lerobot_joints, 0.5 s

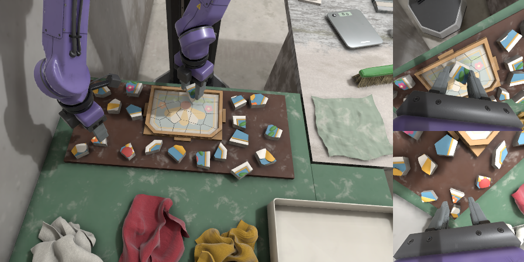R joints 124 -16 -10 89 41 -45 34, 545 -217 93, 0 0 -100, 61 79 0, 46. L joints 133 -16 30 110 -21 -29 28, 384 21 78, -1 0 -100, 61 80 0, 43. Torso joints 731. Camera 859 32 704, -48 1 -88, -6 100 5
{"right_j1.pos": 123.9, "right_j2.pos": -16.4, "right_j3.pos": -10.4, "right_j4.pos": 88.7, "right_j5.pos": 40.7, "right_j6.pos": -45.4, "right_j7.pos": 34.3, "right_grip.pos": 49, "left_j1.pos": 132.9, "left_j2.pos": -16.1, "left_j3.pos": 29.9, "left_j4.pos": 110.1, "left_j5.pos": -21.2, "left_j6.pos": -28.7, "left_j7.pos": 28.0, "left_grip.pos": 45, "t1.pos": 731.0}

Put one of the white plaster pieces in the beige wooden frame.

{"right_j1.pos": 124.0, "right_j2.pos": -16.4, "right_j3.pos": -10.4, "right_j4.pos": 88.8, "right_j5.pos": 40.7, "right_j6.pos": -45.5, "right_j7.pos": 34.4, "right_grip.pos": 49, "left_j1.pos": 124.1, "left_j2.pos": -13.7, "left_j3.pos": 40.6, "left_j4.pos": 102.3, "left_j5.pos": -38.1, "left_j6.pos": -40.9, "left_j7.pos": 19.2, "left_grip.pos": 35, "t1.pos": 730.7}
